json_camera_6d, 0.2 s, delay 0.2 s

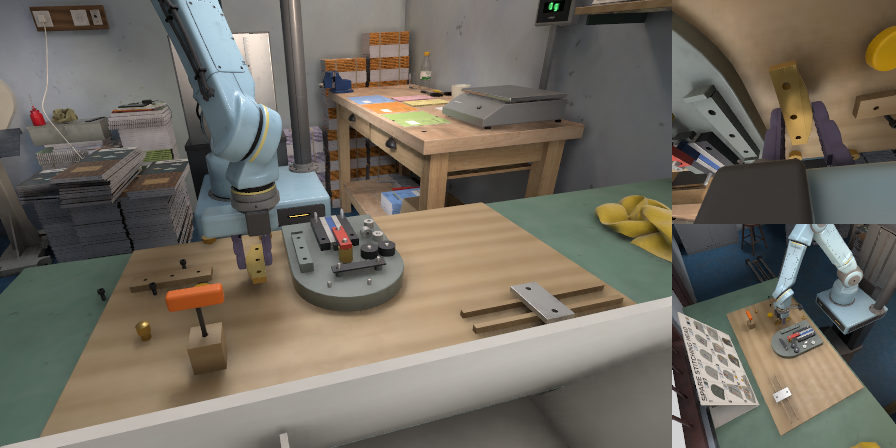R -113 51 585, 4 90 44, -97 13 -18, 28. Camera 349, -4 -90 -44
{"arm": {"position": [-0.113, 0.051, 0.585], "rotation": [0.224, 0.422, -0.878, -0.974, 0.134, -0.184], "gripper": 0.028}}

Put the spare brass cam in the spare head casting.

{"arm": {"position": [-0.051, 0.011, 0.590], "rotation": [0.225, 0.423, -0.878, -0.974, 0.133, -0.186], "gripper": 0.000}}
